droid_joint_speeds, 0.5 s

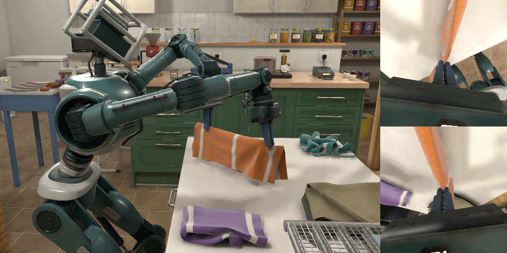R joints 108 11 -102 62 -86 92 -88, 589 -87 953, 18 -18 -97, 67 74 -1, 4. L joints 131 28 -117 109 123 -75 26, 391 92 954, -1 0 -100, -67 -74 0, 4. Torso joints 277. Base. Camera 392 -1148 1312, -5 96 -28, 100 5 0

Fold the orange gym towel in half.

[-0.05, -0.15, 0.04, -0.24, -0.03, -0.11, -0.57, 0.99, 0.08, -0.16, -0.05, 0.01, 0.10, 0.11, 0.56, 0.99, 0.001, 0.000, 0.000, 0.000]
